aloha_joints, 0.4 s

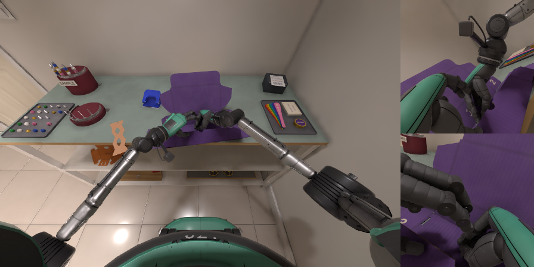R joints 41 25 -50 85 50 -40 25, 556 16 799, -4 48 -87, 93 33 13, 0, tips 15 38 121, 23 47 124, 5 46 122, -10 42 61, -22 40 55. L joints 8 27 -24 109 62 -23 -35, 508 39 855, 48 -47 -74, -55 49 -67, 63, tips 15 -10 125, 24 -87 125, 6 -87 125, -10 -40 66, -21 -39 60. Torso joints 256. Base. Head 0 46. Camera 124 0 1302, 61 0 -79, 0 -100 0
[0.144, 0.477, -0.420, 1.896, 1.078, -0.403, -0.610, 0.65, 0.015, -0.010, 0.125, 0.024, -0.087, 0.125, 0.006, -0.087, 0.125, -0.010, -0.040, 0.066, -0.021, -0.039, 0.060, 0.716, 0.439, -0.876, 1.481, 0.873, -0.705, 0.444, 0.00, 0.015, 0.038, 0.121, 0.023, 0.047, 0.124, 0.005, 0.046, 0.122, -0.010, 0.042, 0.061, -0.022, 0.040, 0.055, 0.256, 0.000, 0.000, 0.000, 0.001, 0.802]

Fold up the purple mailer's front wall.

[0.086, 0.525, -0.425, 1.974, 1.110, -0.371, -0.636, 0.53, 0.015, -0.015, 0.124, 0.024, -0.080, 0.125, 0.006, -0.080, 0.125, -0.010, -0.040, 0.065, -0.022, -0.039, 0.059, 0.707, 0.435, -0.885, 1.455, 0.881, -0.698, 0.430, 0.00, 0.014, 0.039, 0.121, 0.024, 0.048, 0.124, 0.005, 0.050, 0.126, -0.010, 0.042, 0.060, -0.021, 0.041, 0.055, 0.255, 0.000, 0.000, 0.000, 0.001, 0.801]
